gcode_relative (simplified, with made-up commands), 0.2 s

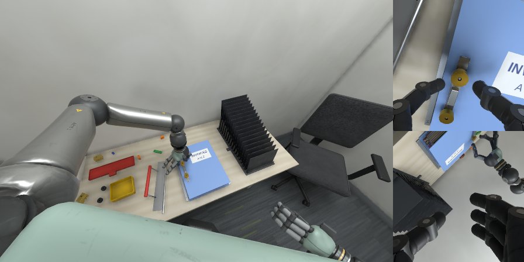R 272 -277 239, 68 69 -26, -41 65 64, 32, tips 0 -26 145, 23 23 147, 0 24 147, -23 24 146. L 464 158 91, 0 1 -100, 68 -73 -1, 35, tips 0 27 144, 23 -102 129, 0 -25 146, -23 -103 129. Base. Head 10 50. Camera 130 12 797, 63 11 -77, 17 -98 0

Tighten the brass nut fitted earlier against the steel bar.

T1 G91 G1 X0.0 Y0.0 Z0.0 A0.0 B0.0 C0.0 S31.9
T2 G91 G1 X-0.5 Y-0.2 Z-0.6 A0.1 B0.0 C12.5 S34.9
